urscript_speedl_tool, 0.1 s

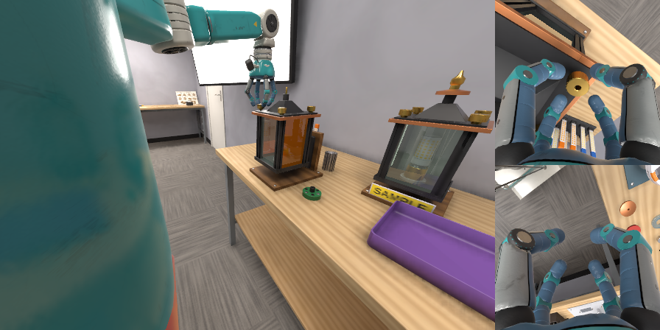R 344 -19 -260, 1 100 -1, 73 -1 -68, 41, tips 0 -27 123, 27 0 123, 0 27 123, -27 0 123. L 48 38 622, -1 100 0, -96 -1 -27, 40, tips 0 27 123, 26 0 123, 0 -27 123, -27 0 123. Base. Head 57 24. Camera 1074, 0 41 91, 100 0 0

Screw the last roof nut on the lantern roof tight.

speedl(in_tool([0.000, 0.000, 0.000, 0.00, 0.00, 0.00]), a=5) # right
rq_move(172) # right
set_thumb([0.000, 0.000, 0.000]) # right
set_index([0.000, 0.000, 0.000]) # right
set_middle([0.000, 0.000, 0.000]) # right
set_ring([0.000, 0.000, 0.000]) # right
speedl(in_tool([0.004, 0.000, 0.004, 0.00, 0.00, 0.00]), a=5) # left
rq_move(191) # left
set_thumb([0.000, 0.000, 0.000]) # left
set_index([0.000, 0.000, 0.000]) # left
set_middle([0.000, 0.000, 0.000]) # left
set_ring([0.000, 0.000, 0.000]) # left
set_base([0.000, 0.000, 0.00])
set_head([0.00, 0.00])
